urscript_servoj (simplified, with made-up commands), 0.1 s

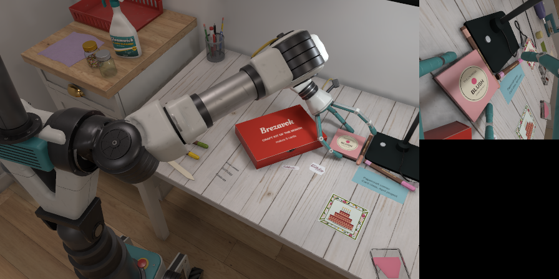R joints -60 134 24 70 -103 79 7, 541 -678 45, -19 -78 -60, -91 -9 40, 126, tips 0 -70 199, 60 34 199, -60 35 199. Torso joints 253. Base. Camera -281 -529 882, 62 26 -74, 32 -94 -6
servoj([-1.0420, 2.3422, 0.4110, 1.2202, -1.8035, 1.3748, 0.1302])
rq_move(71)
set_thumb([0.000, -0.070, 0.199])
set_index([0.060, 0.034, 0.199])
set_middle([-0.060, 0.035, 0.199])
set_torso([0.253])
set_base([0.000, 0.000, 0.0000])

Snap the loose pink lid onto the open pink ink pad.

servoj([-1.0278, 2.3396, 0.4077, 1.2288, -1.8038, 1.3812, 0.1272])
rq_move(70)
set_thumb([0.000, -0.071, 0.199])
set_middle([-0.061, 0.035, 0.199])
